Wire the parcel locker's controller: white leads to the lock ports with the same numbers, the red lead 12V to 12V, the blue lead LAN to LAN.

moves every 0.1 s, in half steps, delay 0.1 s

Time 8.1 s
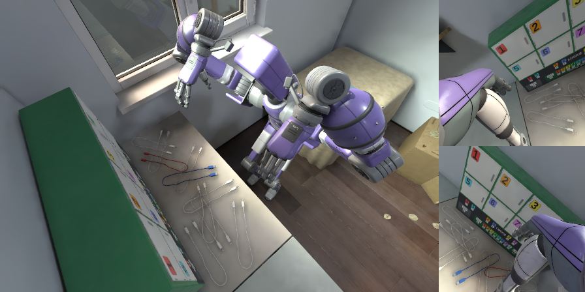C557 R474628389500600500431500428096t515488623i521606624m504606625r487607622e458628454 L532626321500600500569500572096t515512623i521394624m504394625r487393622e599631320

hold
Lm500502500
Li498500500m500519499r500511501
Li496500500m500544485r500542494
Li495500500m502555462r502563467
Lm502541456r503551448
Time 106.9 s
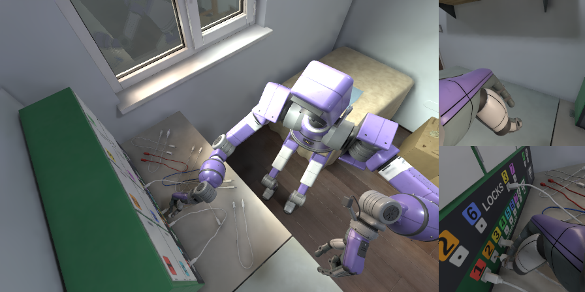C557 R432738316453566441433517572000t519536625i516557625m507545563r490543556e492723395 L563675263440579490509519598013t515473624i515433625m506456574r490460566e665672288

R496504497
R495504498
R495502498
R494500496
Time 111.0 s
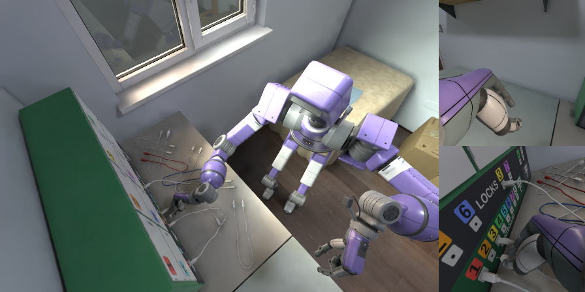C557 R432740317450563440435518574000t517537625i516557626m507545563r490543556e493725396 L563675263440579490509519598013t515473624i515433625m506456574r490460566e665672288

R498488496504498495500
R498492496
R496498497
R494502496
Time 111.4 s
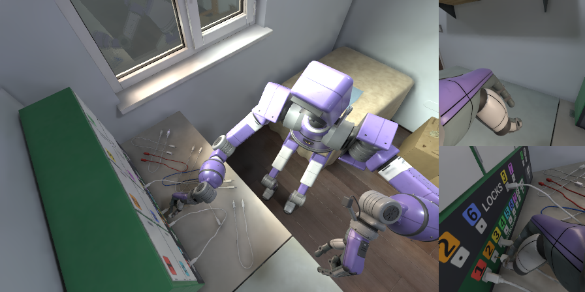C557 R432737316453566441434518573000t517537625i516557626m507545563r490543556e492723394 L563675263440579490509519598013t515473624i515433625m506456574r490460566e665672288

hold
R496502497
R495502498
R494502496
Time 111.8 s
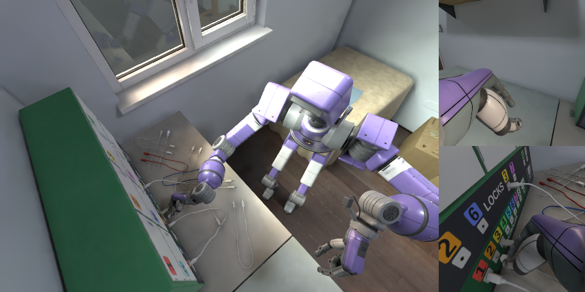C557 R431738315453566441434518573000t517537625i516557626m507545563r490543556e492723393 L563675263440579490509519598013t515473624i515433625m506456574r490460566e665672288

R495500496
hold
R495500496
hold
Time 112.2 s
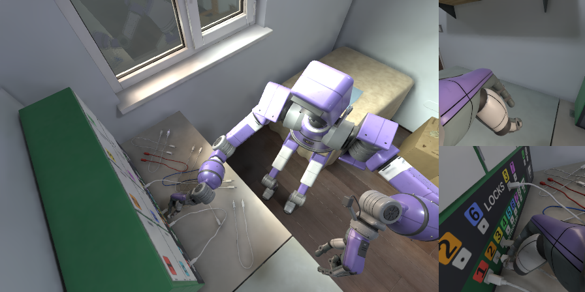C557 R431738315453566442434518573000t516537624i516557626m507545563r490543556e492723393 L563675263440579490509519598013t515473624i515433625m506456574r490460566e665672288

hold
R495500494
R494500492
R494502492
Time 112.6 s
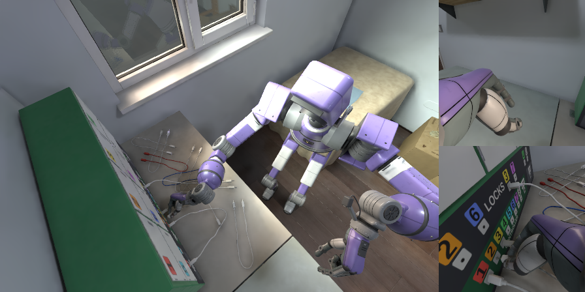C557 R430738315453566442435518573000t515537624i516557626m507545563r490543556e492722393 L563675263440579490509519598013t515473624i515433625m506456574r490460566e665672288

hold
R495502491
Rt508534483i507467482
hold
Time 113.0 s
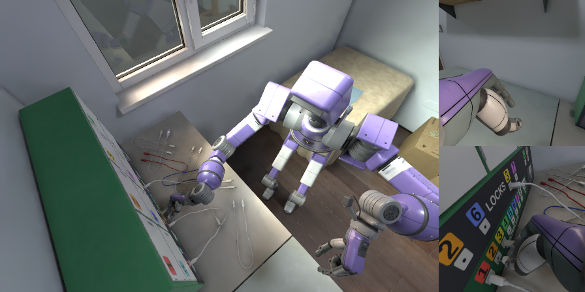C557 R430738315453566441434518573000t511537624i516557626m507545563r490543556e492722392 L563675263440579490509519598013t515473624i515433625m506456574r490460566e665672288

Rt509533484
hold
hold
hold
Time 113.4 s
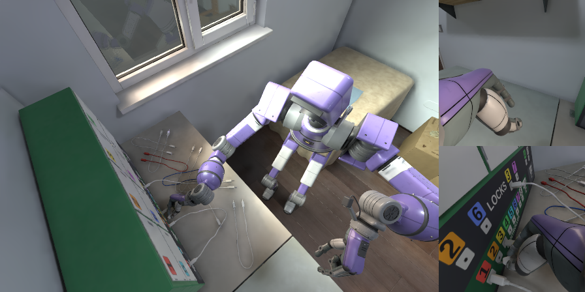C557 R430738314453566441434518573000t509538624i516557626m507545563r490543556e492722392 L563675263440579490509519598013t515473624i515433625m506456574r490460566e665672288

R505500502
R511500508
R513502512
R512500510
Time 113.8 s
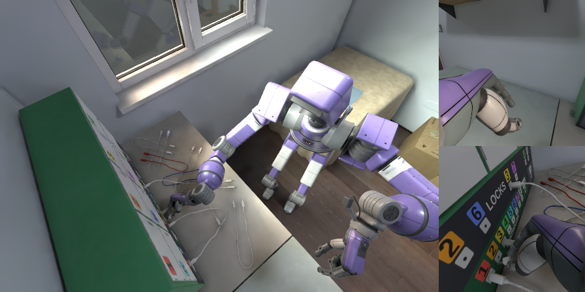C557 R431738315453566441434518573000t509538623i516557626m507545563r490543556e492723394 L563675263440579490509519598013t515473624i515433625m506456574r490460566e665672288

R508500507
hold
hold
hold
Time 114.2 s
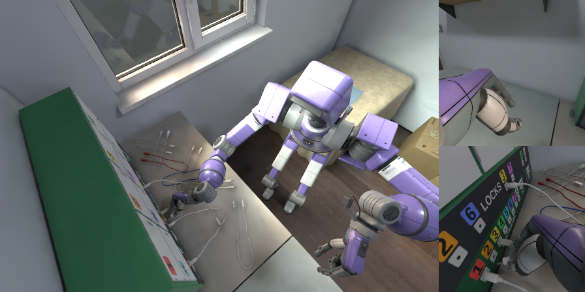C557 R433738317453566441434518573000t509538623i516557626m507545563r490543556e493724395 L563675263440579490509519598013t515473624i515433625m506456574r490460566e665672288

R499502498493510495500
R497502499485522488500
R497502499481526485500e506498477
R497504499481526485500
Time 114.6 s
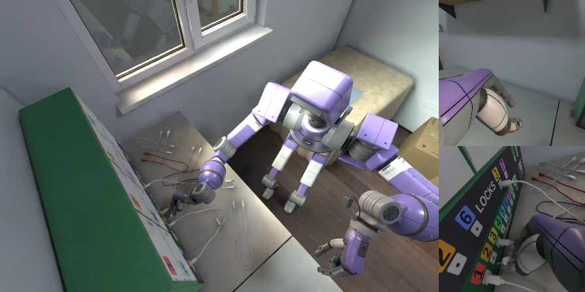C557 R432738316451564441443527578000t509538623i516557626m507545563r490543556e494724392 L563675263440579490509519598013t515473624i515433625m506456574r490460566e665672288

R499502498480526488500
R499502498480526488500
R497502499481526485500
R498504501484524486500
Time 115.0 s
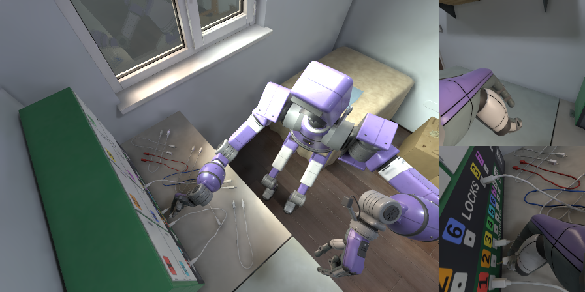C557 R431739316446561442464545582000t509538623i516557626m507545563r490543556e496723386 L563675263440579490509519598013t515473624i515433625m506456574r490460566e664672288

R500502500489516492500
hold
hold
hold
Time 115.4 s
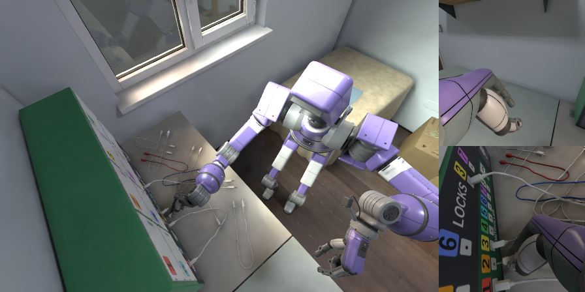C557 R431739316444560444472550582000t509538623i516557626m507545563r490543556e497723384 L563675263440579490509519598013t515473624i515433625m506456574r490460566e664672288

R499502498498502496500
R499506498495504496500
R496504497
R495502498
R495500498
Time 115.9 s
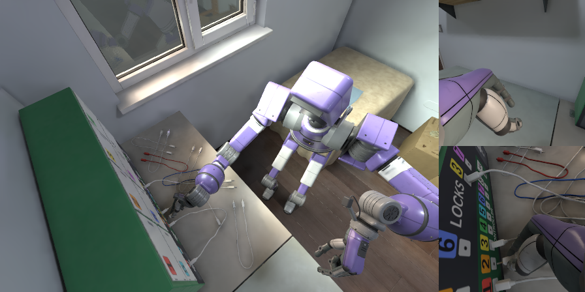C557 R431740316444560443474552581000t509538623i516557626m507545563r490543556e497723383 L563675263440579490509519598013t515473624i515433625m506456574r490460566e665672288

R496504497
R496504497
R495504496
R494502496
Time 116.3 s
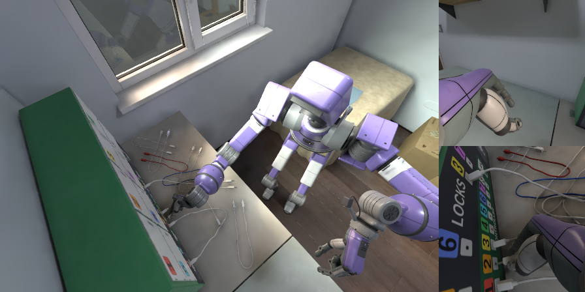C557 R430740315444560443474552581000t508538623i516557626m507545563r490543556e497723383 L563675263440579490509519598013t515473624i515433625m506456574r490460566e665672288

R493500495
hold
hold
hold
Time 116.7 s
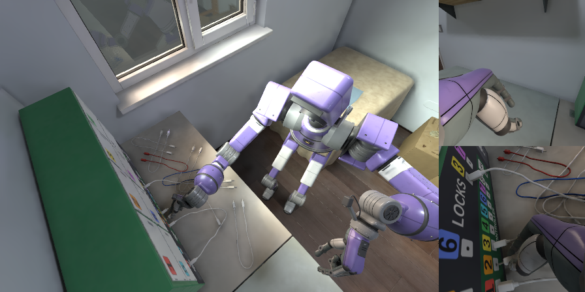C557 R429740316444561444475552581000t507539623i516557626m507545563r490543556e497722382 L563675263440579490509519598013t515473624i515433625m506456574r490460566e665672288

R501500497
R504500500
R507500505
R511500508
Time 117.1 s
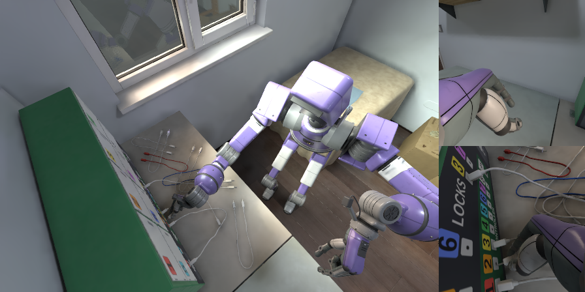C557 R430740315444560443474552581000t507539623i516557626m507545563r490543556e497723383 L563675263440579490509519598013t515473624i515433625m506456574r490460566e665672288

hold
hold
hold
R496492502
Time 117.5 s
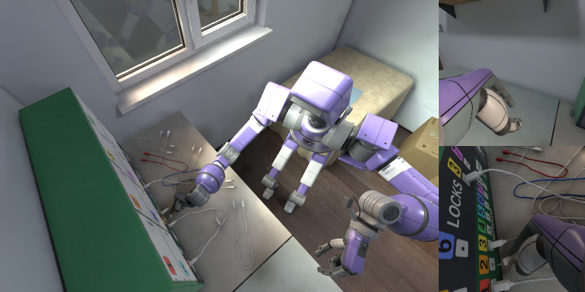C557 R431740316444560443474552581000t507539623i516557626m507545563r490543556e497724384 L563675263440579490509519598013t515473624i515433625m506456574r490460566e665672288

R493486504
R492488502
R495496498
R495500496
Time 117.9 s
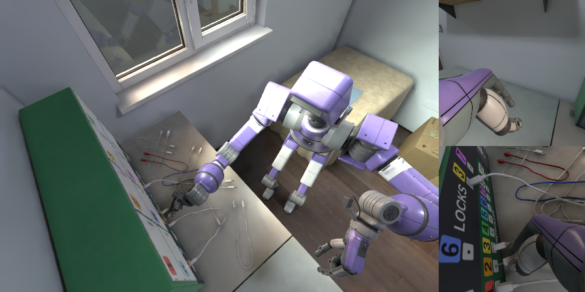C557 R430738317444560443474552581000t507539623i516557626m507545563r490543556e496723383 L563675263440579490509519598013t515473624i515433625m506456574r490460566e665672288

hold
R496500497
R496502497
R496500497
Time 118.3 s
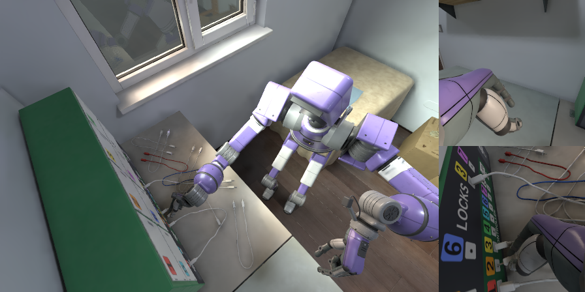C557 R429738316444560443474552581000t507539623i516557626m507545563r490543556e496722383 L563675263440579490509519598013t515473624i515433625m506456574r490460566e665672288

R498500496
hold
hold
hold
R499498498
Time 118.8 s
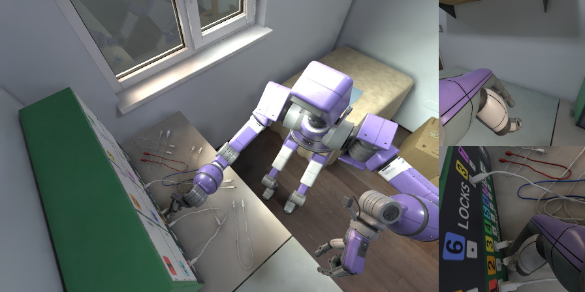C557 R429738316444560443474552581000t507539623i516557626m507545563r490543556e496722382 L563675263440579490509519598013t515473624i515433625m506456574r490460566e665672288

R497498495e494492501
R497500495501496502500e493494504
R497500495502488504500
R497502495506478508500
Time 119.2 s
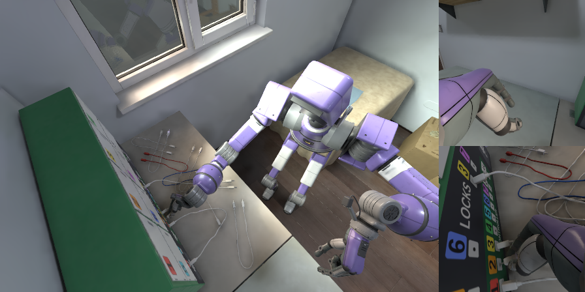C557 R429738315445560443473552581000t507539623i516557626m507545563r490543556e495721383 L563675263440579490509519598013t515473624i515433625m506456574r490460566e665672288

R497500495508472512500
R498500496507466514500
R500500496507466514500
R500500496505476511500
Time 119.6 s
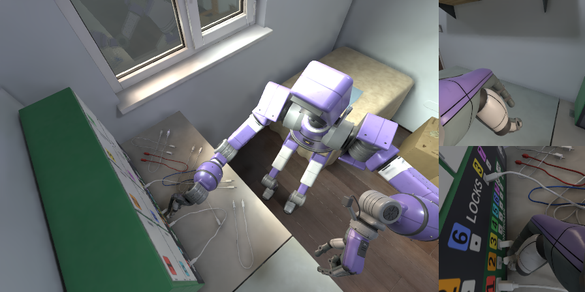C557 R428738315452560436453544577000t508539623i516557626m507545563r490543556e494724391 L563675263440579490509519598013t515473624i515433625m506456574r490460566e665672288

hold
hold
R503500492
R504502491
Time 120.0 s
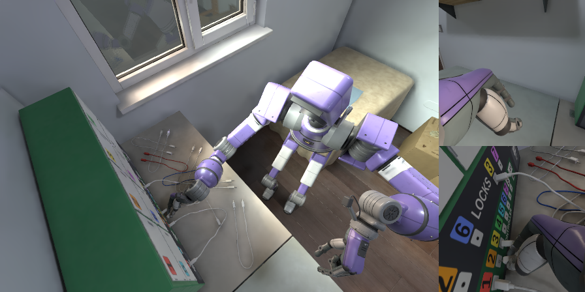C557 R429738315454560434447541574000t509538624i516557626m507545563r490543556e494724392 L563675263440579490509519598013t515473624i515433625m506456574r490460566e665672288

R504502489
R503502487
hold
R501500488
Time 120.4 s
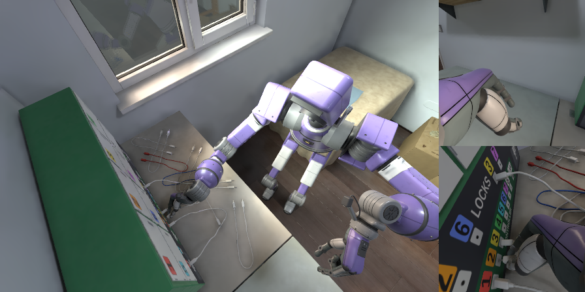C557 R429739315454560434447541574000t510538624i516558626m507545563r490543556e494724391 L563675263440579490509519598013t515473624i515433625m506456574r490460566e665672288

R498500487
hold
hold
R498502492t507530486i506469484
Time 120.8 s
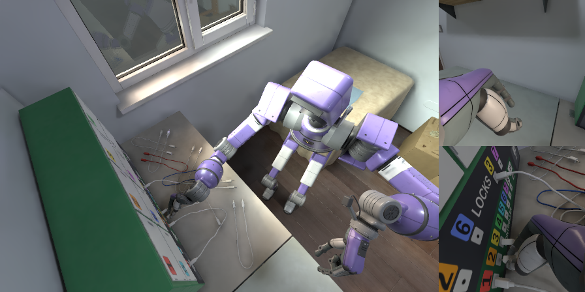C557 R429738315454560434447541574000t511538624i516558626m507545563r490543556e494724391 L563675263440579490509519598013t515473624i515433625m506456574r490460566e665672288

R500502496t506523491i505475489
Rt505519493i504479492
Rt505516495i503483494
Rt504513496i501486495
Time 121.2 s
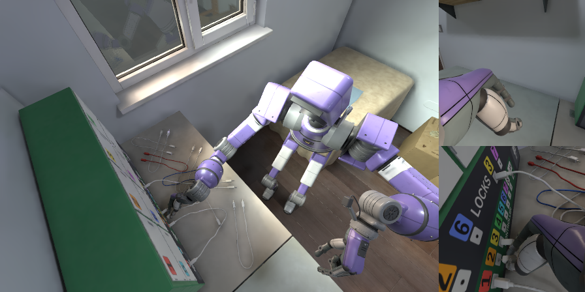C557 R429738315454559434447541574000t510538624i521557626m507545563r490543556e494724392 L563675263440579490509519598013t515473624i515433625m506456574r490460566e665672288

Rt505511497i497487495
Rt505510497i499489496
hold
Rt505509498i501490497
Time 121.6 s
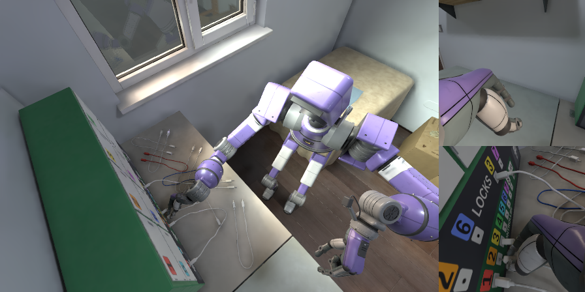C557 R429738315454559434446541574000t510536624i516558626m507545562r490543556e494724392 L563675263440579490509519598013t515473624i515433625m506456574r490460566e665672288

Ri502491497m500500501r500500501
Rt505512496i502488496m500500502r500500502
Rt506523491i504478491m500499503r500499502
Rt508533485i506468484
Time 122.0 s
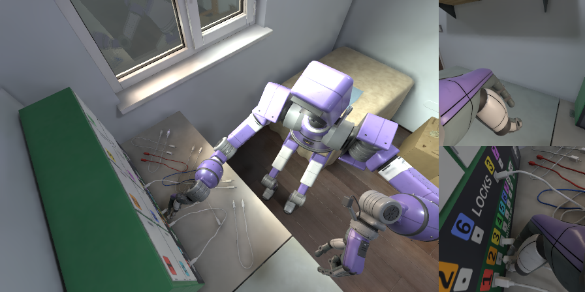C557 R429738315454559434446541574000t510536624i516558626m507545564r490543557e494724392 L563675263440579490509519598013t515473624i515433625m506456574r490460566e665672288

Rt508535483i507466482m500500499r500500499
hold
Rt509534484
Rr500501499
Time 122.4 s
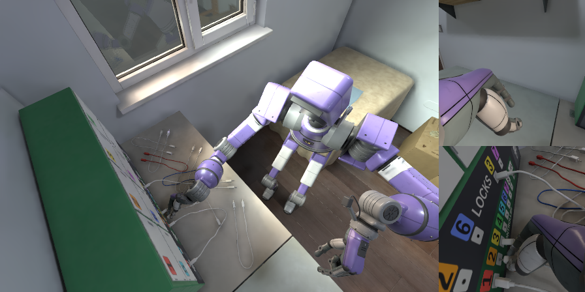C557 R429739315454559434447541574000t509538624i516557626m507545564r490543557e494724392 L563675263440579490509519598013t515473624i515433625m506456574r490460566e665672288

hold
R499500494
R497498490
R496498488
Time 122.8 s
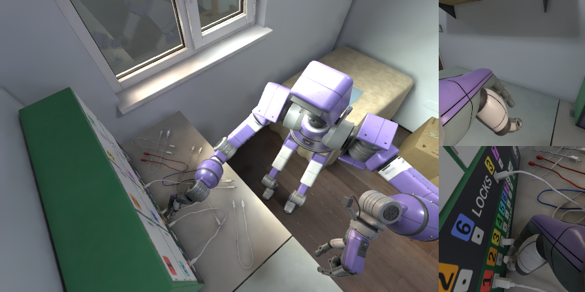C557 R429738315454560434447541574000t509538624i516557626m507545563r490543556e494724391 L563675263440579490509519598013t515473624i515433625m506456574r490460566e665672288

R495500487
R495502485
R494502483
R494502483
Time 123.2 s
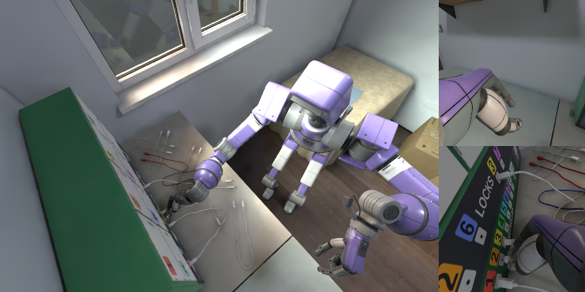C557 R428738314454560434447541574000t508538623i516558626m507545563r490543556e494723390 L563675263440579490509519598013t515473624i515433625m506456574r490460566e665672288

R494502483
R492502479
R491502478
hold
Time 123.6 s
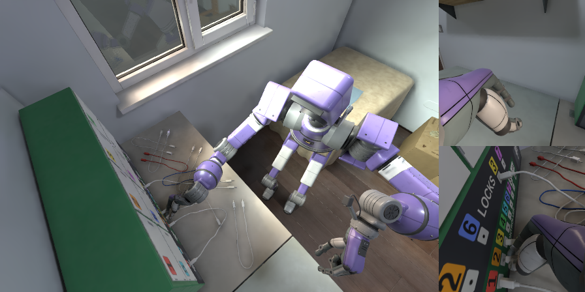C557 R427738313454560435447541575000t505539623i516558626m507545563r490543556e494722389 L564675264439579490509519598013t515473624i515433625m506456574r490460566e665672288

hold
hold
R495502491t507517494i503482493
R497502499t501500500i500499500
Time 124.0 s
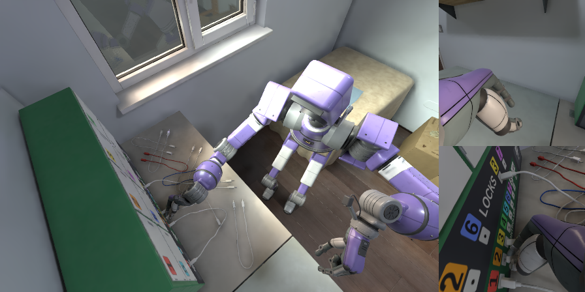C557 R427738313454560435447541575000t505539623i516558626m507545563r490543556e494722389 L564675264439579490509519598013t515473624i515433625m506456574r490460566e665672288

R497502499t500499500i500501500
Rt501499500i500501500
Rt501499500i500502500
Rt501498500i500502500
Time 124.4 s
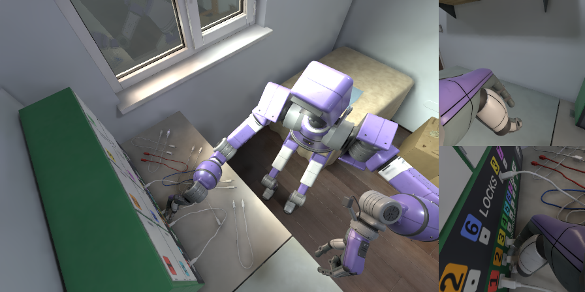C557 R427738313454559434446541574001t504536623i516560626m507545563r490543556e494723390 L563675263440579490509519598013t515473624i515433625m506456574r490460566e665672288

Rt505494500i499505499m500500502r500498504
Rt509494501m500497504r500497506
R498502501t508497501i499506499m500499507r500497507
Rt505499501m500500504r500499506
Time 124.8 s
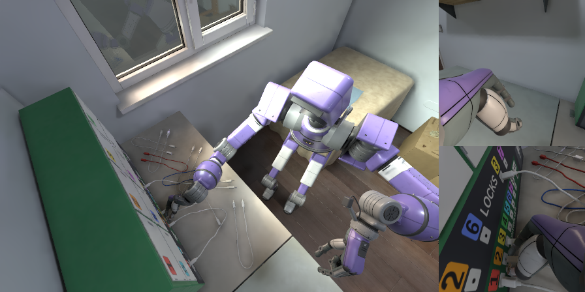C557 R427737313455559433446541573006t512531624i516560624m507543568r490540562e494723389 L563675263440579490509519598013t515473624i515433625m506456574r490460566e665672288

Rt503501500i499507501m500500503
R500504504500498500500m500500502
R509508509502496504500i498508502r500500501e497504521
R519512515505492506500m500500502r500500501e498512532
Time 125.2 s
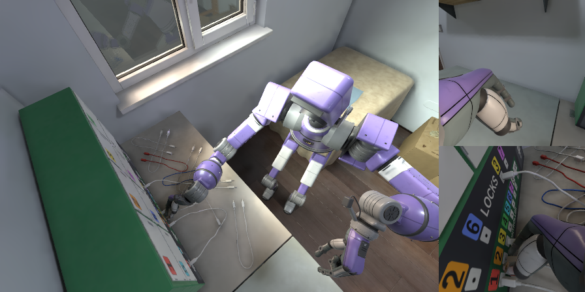C557 R427737313455559433445541573005t515531624i516561624m507543571r490540565e494723390 L563675263440579490509519598013t515473624i515433625m506456574r490460566e665672288

R525516519506490508500m499500502
R525518519505490506500i498507502m499500502
R514508511m500501502
R506504504501498502500i499501501
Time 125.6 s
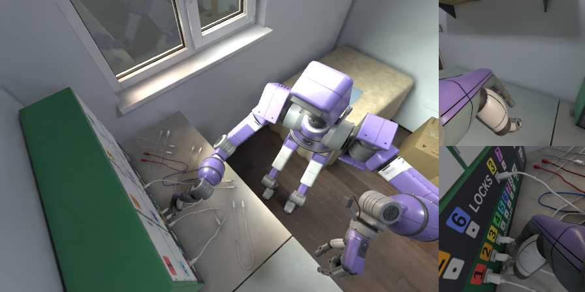C557 R432740316456559432438535570009t515532624i514568626m506543573r490540566e494726397 L563675263440579490509519598013t515473624i515433625m506456574r490460566e665672288

R501500502i500499500
Ri500498500
Ri500497499
Ri500497499
Rt500503500i501491499
Ri501493500
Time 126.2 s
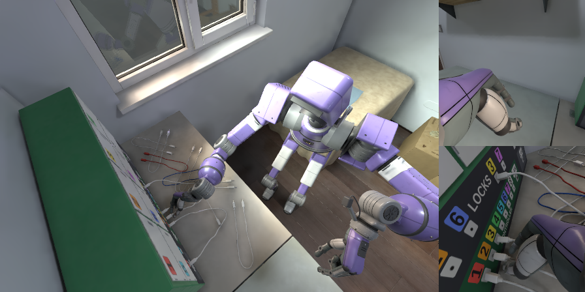C557 R432740317456559432438535571007t515532624i515564626m507544574r490540566e494726397 L563675263440579490509519598013t515473624i515433625m506456574r490460566e665672288

Ri501494500
Rt500503501i501494500
Ri500499500
Rt500504500
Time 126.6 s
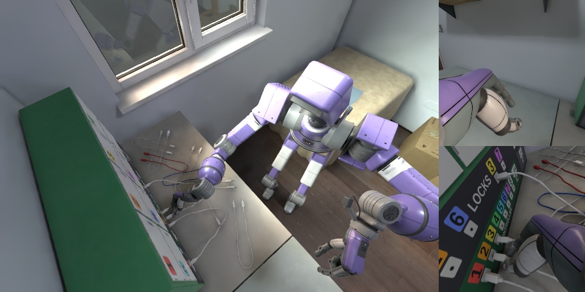C557 R432740317456559432438535571001t515535625i516557626m507544574r490540566e494726397 L563675263440579490509519598013t515473624i515433625m506456574r490460566e665672288

Rt501508497i502488496m500500499r500500499
Rt501509497i502487496m500500498r500500498
Ri502487496m500500497r500500497
Rt501507498i502490497
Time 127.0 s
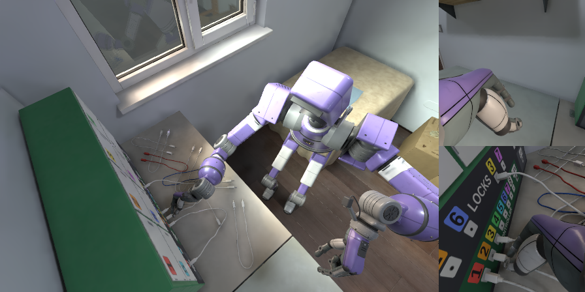C557 R432740317456559432438535571000t515536624i516555626m507544573r490540565e494726397 L563675263440579490509519598013t515473624i515433625m506456574r490460566e665672288

Rt501508498i502490497
Rt501509497i502489497m500500499
R499500498t501511497i502488496m500500498r500501499
R498500496t500512496i502487495
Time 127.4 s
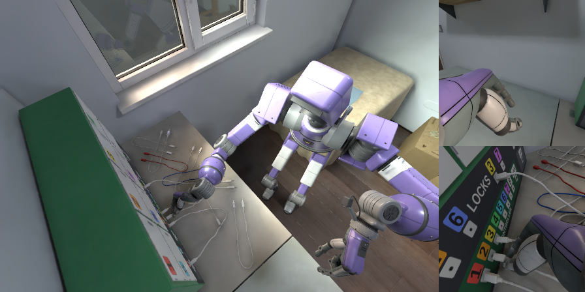C557 R433740317456559433438535571000t516536625i517553626m507544570r490541563e494726398 L563675263440579490509519598013t515473624i515433625m506456574r490460566e665672288

R496500493t500514495i502485494r500501498
R495500489
R492500488t501516495i503483494m500500499
R489498488t501517494i503482493r500500499
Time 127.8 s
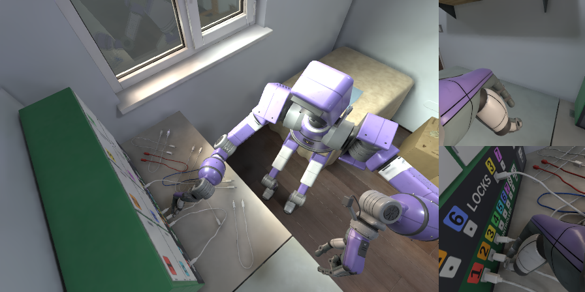C557 R432740317456560433439534571000t515536624i516553626m507544569r490542561e494726397 L563675263440579490509519598013t515473624i515433625m506456574r490460566e665672288

R487498484t502518493i504481492m500500499
R488498481t502520493i503480491m500500499
R486500478t502522492i502479491m500500499r500500499
R490498480t503522492i504477490m500500499
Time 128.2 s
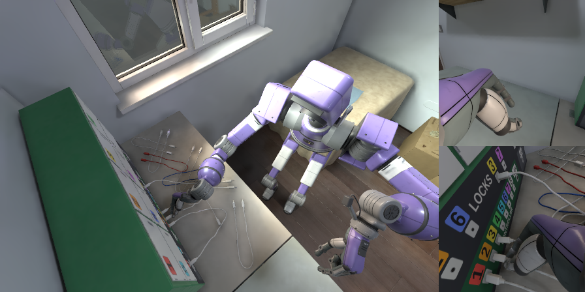C557 R431740316456560433439534571000t514537624i516553626m507544568r490542560e494726396 L563675264440579490509519598013t515473624i515433625m506456574r490460566e664672288

Rt503523491i505476489m500500499
Rt503524490i505474488m500500499r500500499
hold
Rt504526489i506472487m500500499r500501499
Rt504527489i506471486m500501498
Rt504528488i506470485r500501499
R493500486t503525489i505474487m499500500
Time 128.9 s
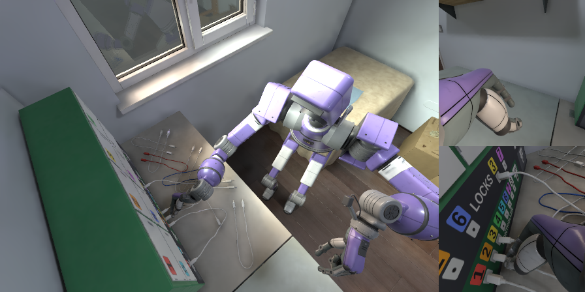C557 R431740316456560434439534572000t514538624i516553626m507544565r490542558e494726395 L564675264439579490509519598013t515473624i515433625m506456574r490460566e665672288

R496500493t502513495i502487494m500499504r500499503
R498500496t501499499i500505499m500499508r500499505
R498500496t501493500i499509499m500499508r500499506
Rt500493500i499509499r500499505
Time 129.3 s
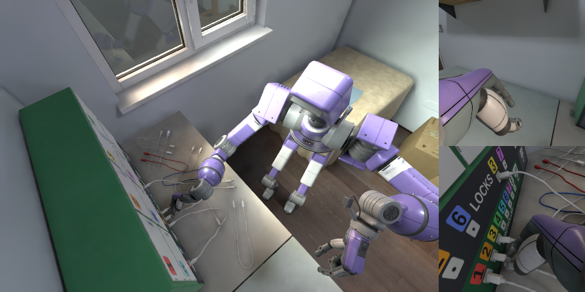C557 R431740316456559433438535571000t515536624i516557625m506543572r490541563e494726396 L563675263440579490509519598013t515473624i515433625m506456574r490460566e665672288

Ri499508500m500500503
Rt500498500i500503500r500499502
Ri500500501
Rm499501500
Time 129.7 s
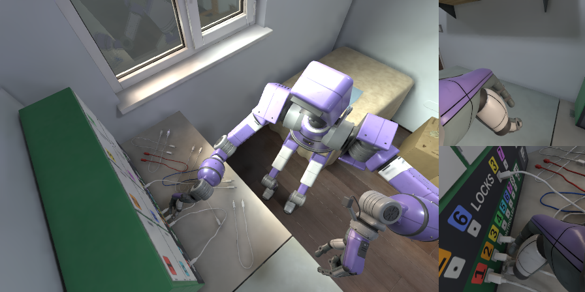C557 R431740315456559432438535571007t515531624i515563625m507543575r490540566e494726396 L563675263440579490509519598013t515473624i515433625m506456574r490460566e665672288

hold
Ri500499500
hold
hold
R505492509t500497500i500503499
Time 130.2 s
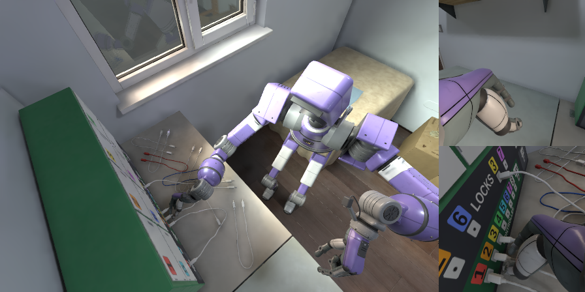C557 R431740316456559432438535571007t515531624i516563626m506544575r490540566e494726396 L563675263440579490509519598013t515473624i515433625m506456574r490460566e665672288

R512484519500496500500
R518476527501488502500i499503500
R522470529504480503500m501499499e485494550
R524466526505472504500
